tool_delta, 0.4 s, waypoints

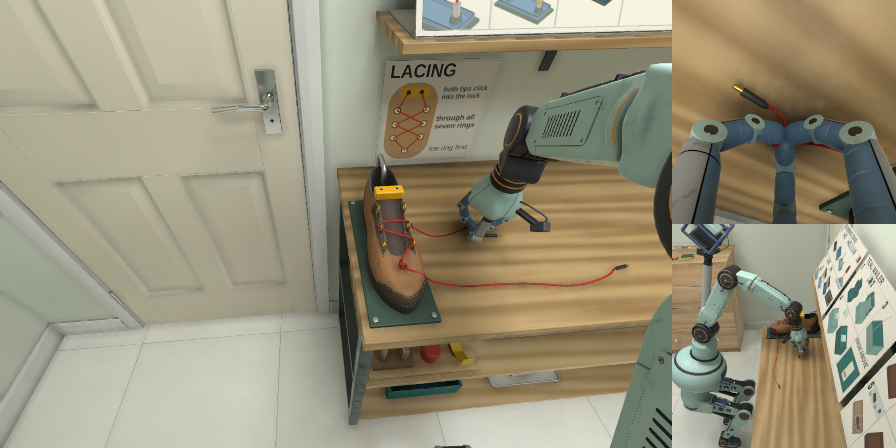R 299 473 442, -1 99 15, -100 0 -9, 0, tips 0 -8 134, 6 5 135, -5 4 133. Base. Head -5 46. Camera 1305, 0 72 70, 100 0 0

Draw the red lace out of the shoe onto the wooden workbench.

R501504502500500500500t500506496i492494494m506496495 B500500500 E499500
